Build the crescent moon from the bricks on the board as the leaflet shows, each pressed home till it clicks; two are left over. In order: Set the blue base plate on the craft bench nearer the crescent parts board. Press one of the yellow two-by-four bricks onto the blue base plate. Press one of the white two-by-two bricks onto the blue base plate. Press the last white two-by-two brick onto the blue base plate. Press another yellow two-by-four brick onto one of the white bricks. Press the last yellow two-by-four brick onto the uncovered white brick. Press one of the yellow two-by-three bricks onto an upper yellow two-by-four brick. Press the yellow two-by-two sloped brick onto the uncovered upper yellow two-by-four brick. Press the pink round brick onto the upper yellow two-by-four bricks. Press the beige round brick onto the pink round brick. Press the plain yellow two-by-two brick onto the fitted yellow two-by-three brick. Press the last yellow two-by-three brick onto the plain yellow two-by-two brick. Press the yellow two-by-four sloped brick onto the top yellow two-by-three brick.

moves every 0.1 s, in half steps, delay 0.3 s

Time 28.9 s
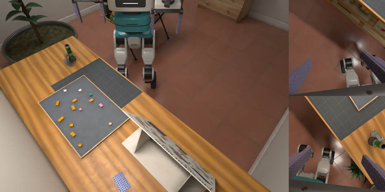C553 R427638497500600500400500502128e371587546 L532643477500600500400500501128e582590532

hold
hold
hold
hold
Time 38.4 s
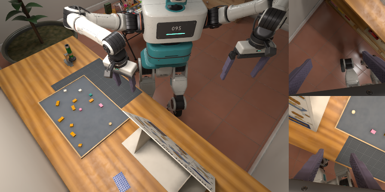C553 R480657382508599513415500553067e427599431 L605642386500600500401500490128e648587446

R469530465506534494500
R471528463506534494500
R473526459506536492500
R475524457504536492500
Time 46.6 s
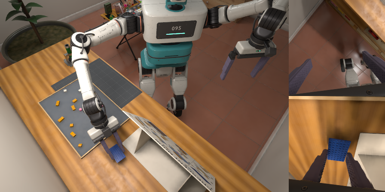C553 R470701324534585459577501564047e427621422 L605642386500600500401500490128e648587446

R512466582502464500500
R522472583502464498500e475494537
R530478583502464498500
R536484585502464500500
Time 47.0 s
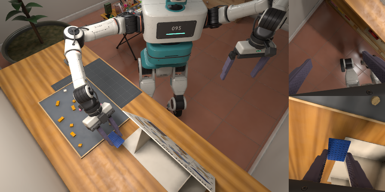C553 R470691339543585468558501581047e419620433 L605642386500600500401500490128e648587446

R540486585502464500500
R542486583502462500500
R542482579502462500500
R542480579502464500500
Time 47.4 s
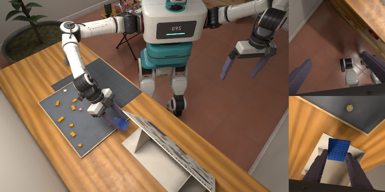C553 R476687358550585481534501594047e414621440 L605642386500600500401500490128e648587446

R544478579502464500500
R546478577502464500500e498490506
R548476575502464498500e502486500
R548480571500464500500
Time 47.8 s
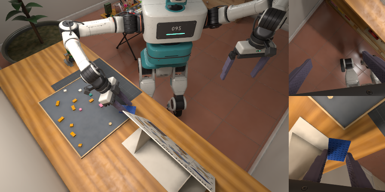C553 R486683376553585496507500600047e412621443 L605642386500600500401500490128e648587446

R548484565500466500500
R537490547502476500500
R525494527502486498500
R512498514502492498500
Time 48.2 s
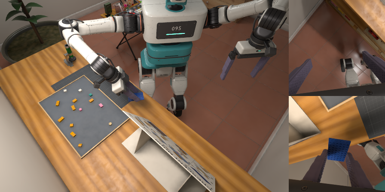C553 R496678392551585510480501598047e413618442 L605642386500600500401500490128e648587446

hold
hold
R500500498
B500500499
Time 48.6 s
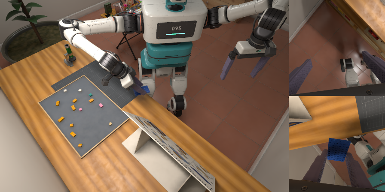C553 R501677398551585517469500595047e414618441 L605642386500600500401500490128e648587446

B500500490
B500500473
R498500500 B500500456
R496500500 L496500498 B500500445
B500500441
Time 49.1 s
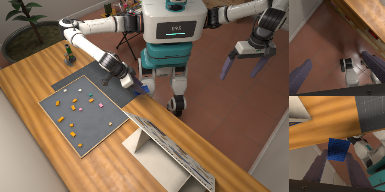C553 R499677398551585515472500596047e412618445 L603642385500600500400500492128e646587442

B500500444
B500500455
B500500471
R502500499 L502500501 B500500488
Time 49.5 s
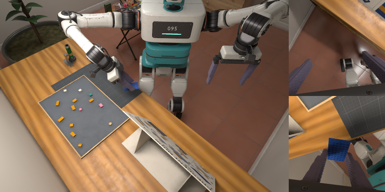C553 R483677407553585506488500599047e405618468 L583642376500600500400500509128e635587425

R504500499 L504500501
hold
hold
hold
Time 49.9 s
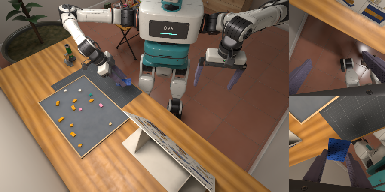C553 R476677411553585502496500600047e404618475 L574642373500600500401500516128e631587420

E497501
E479507
E448518
E416530
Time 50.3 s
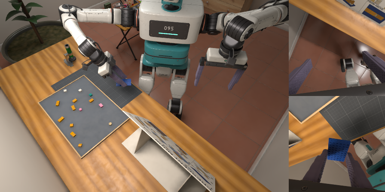C553 R477677411553585503495500600047e404618475 L574642373500600500401500516128e632587420

E395537
E392538
E408532
E440521
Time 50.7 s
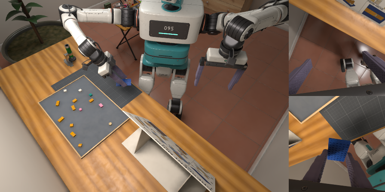C553 R477677411553585503495500600047e404618475 L574642373500600500401500516128e632587420

hold
hold
hold
hold
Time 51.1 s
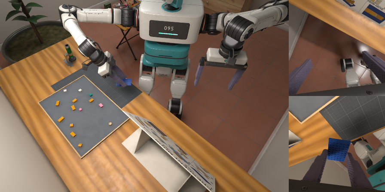C553 R477677411553585503495500600047e404618475 L574642373500600500401500516128e632587420

hold
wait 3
Re498510499
hold
hold
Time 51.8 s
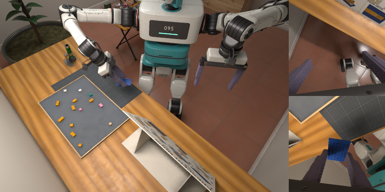C553 R477677411553585503495500600047e404618475 L574642373500600500401500516128e632587420

hold
R500514500
R500534500
R500562500
